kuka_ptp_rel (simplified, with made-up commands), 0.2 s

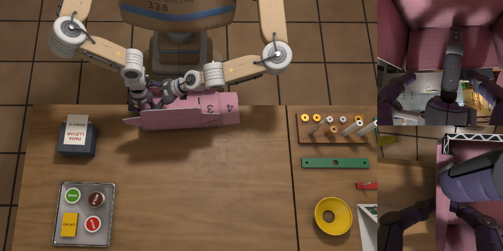R joints 105 9 -121 104 -59 -4 89, 398 -128 822, 17 1 -98, -7 100 0, 3, tips 0 -9 142, 0 10 142. L joints 81 13 -98 96 -28 -5 -11, 373 -117 890, 6 -80 -60, 100 8 0, 70, tips 0 45 146, 0 -42 148. Torso joints 456. Base. Camera 859 47 2103, -31 0 -95, -1 100 0

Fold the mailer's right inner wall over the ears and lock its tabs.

R: PTP_REL {A1 0.01, A2 -0.01, A3 0.02, A4 0.15, A5 -0.03, A6 -0.10, A7 0.14}
R: GRIP(0.0)
L: PTP_REL {A1 1.06, A2 3.97, A3 0.79, A4 4.36, A5 -1.03, A6 0.04, A7 0.70}
L: GRIP(73.4)
L: SET_thumb({thumb_x 0.0, thumb_y -0.7, thumb_z -1.3})
